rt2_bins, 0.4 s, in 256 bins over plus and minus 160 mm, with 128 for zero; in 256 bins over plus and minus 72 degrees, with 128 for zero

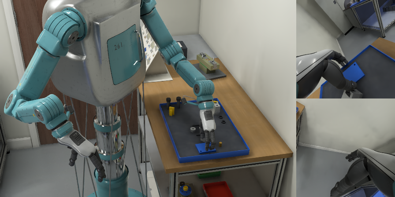R 287 -482 1093, 0 0 -100, 100 0 0, 96, tips 15 -12 123, 21 106 124, 4 106 125. L 462 56 907, 0 0 -100, -69 73 0, 65, tips 15 -7 125, 24 -87 126, 6 -87 125. Base. Camera 910 -1150 1888, -44 73 -52, 86 51 -1

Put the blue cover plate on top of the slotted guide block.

0 128 128 128 128 128 128 0 128 128 128 128 128 128 128 128 128 127 128 112 128 128 128 83 128 128 128 128 128 128 128 128 128 128 128 128
